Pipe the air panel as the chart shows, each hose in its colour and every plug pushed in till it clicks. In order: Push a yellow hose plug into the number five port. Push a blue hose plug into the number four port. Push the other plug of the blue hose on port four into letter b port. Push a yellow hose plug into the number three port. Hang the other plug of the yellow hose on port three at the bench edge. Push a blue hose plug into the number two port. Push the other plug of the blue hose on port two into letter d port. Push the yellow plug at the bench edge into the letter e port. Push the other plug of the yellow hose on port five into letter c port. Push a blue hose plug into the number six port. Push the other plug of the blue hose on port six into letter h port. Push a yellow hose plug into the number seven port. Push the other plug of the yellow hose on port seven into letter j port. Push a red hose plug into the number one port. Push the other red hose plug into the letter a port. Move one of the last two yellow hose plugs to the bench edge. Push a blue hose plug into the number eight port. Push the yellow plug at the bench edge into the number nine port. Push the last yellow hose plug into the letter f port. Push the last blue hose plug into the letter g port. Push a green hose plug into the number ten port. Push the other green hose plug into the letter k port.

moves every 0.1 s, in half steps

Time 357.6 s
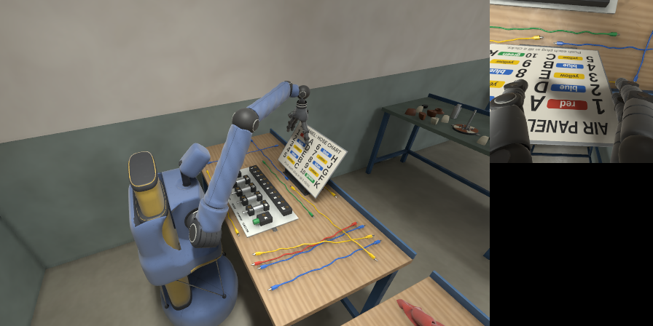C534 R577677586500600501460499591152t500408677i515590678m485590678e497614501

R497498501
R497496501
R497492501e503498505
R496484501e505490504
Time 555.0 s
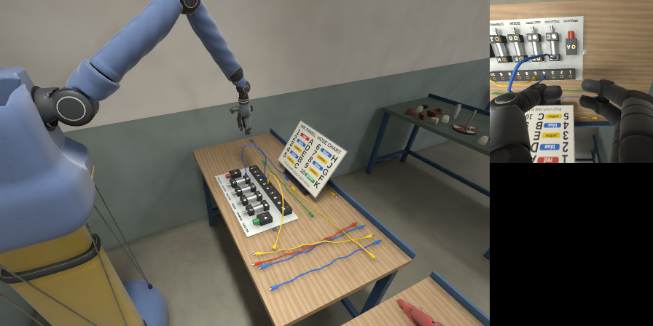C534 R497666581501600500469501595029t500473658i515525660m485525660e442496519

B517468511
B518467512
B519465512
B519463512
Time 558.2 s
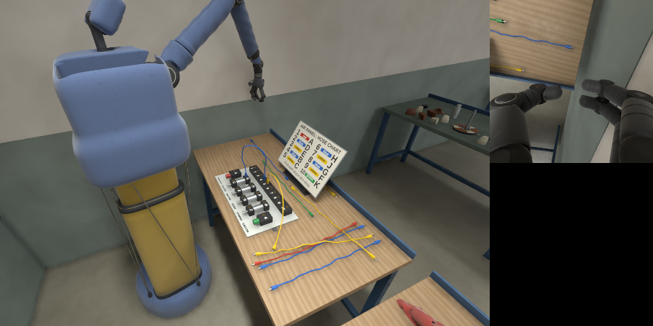C534 R520666706501600500449500586029t500473658i515525660m485525660e481496635

hold
R510498487500496500500
R520500473500488500500
R530512460500472500500
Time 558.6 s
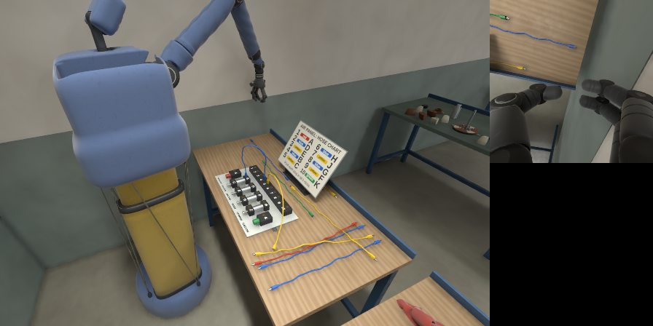C534 R523667704501600500444501583029t500474658i515525660m485525660e482495635

R537528452500456500500
R543544448498436501500e504538535
R546552445498422501500e501544544
R546554448497414500500e500550547
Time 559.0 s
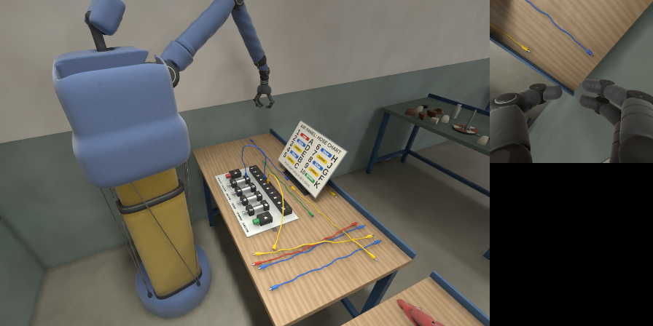C534 R532677693501600499412501547029t500473658i515525660m485525660e481500640

R543552450500410500500e502552546
R538550451498410501500
R537546452498410501500
R535544454498410501500
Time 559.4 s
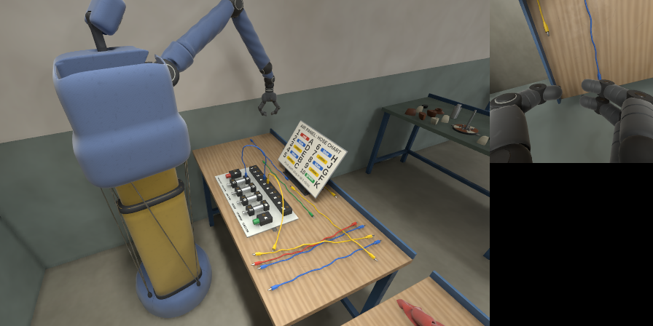C534 R540688684501600498401500483029t500473658i515525660m485525660e480508648

R534546455498408501500e506566541
R536546458500408500500e506570541
R536548458498410501500e510574537
R535548456500410503500e514576532
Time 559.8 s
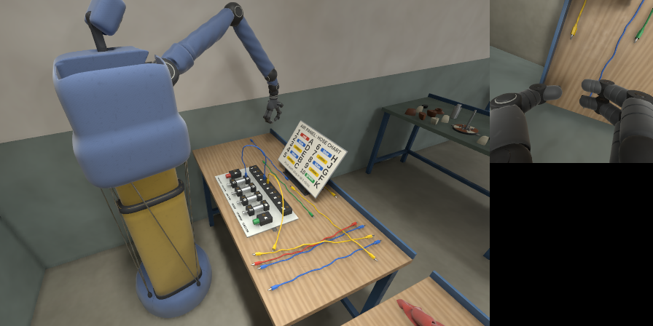C534 R548698676501600497432499427029t500473658i515525660m485525660e480520656

R535550456500410503500
R537552452498410501500
R538554454498410501500
R540558453500412503500
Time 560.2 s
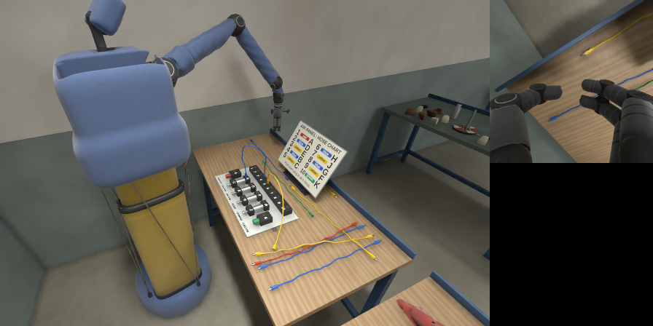C534 R556710667501600497491497400029t500474658i515525660m485525660e482534662

R540562450500416503500e537592502
R538558451498430501500e536588498
R533552460498448501500
R523542470500470500500
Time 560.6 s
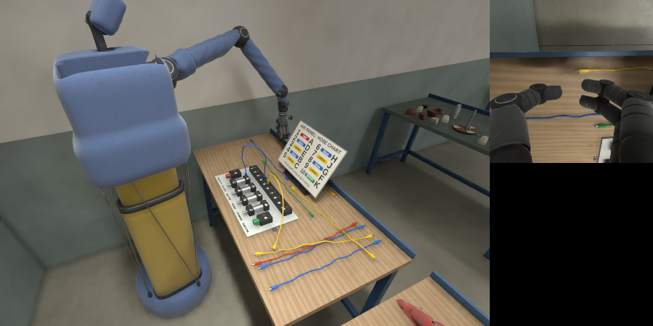C534 R564723659501600496536496407029t500473658i515525660m485525660e488549662

R515530476502486499500
R508514487
hold
R499498498500500500500
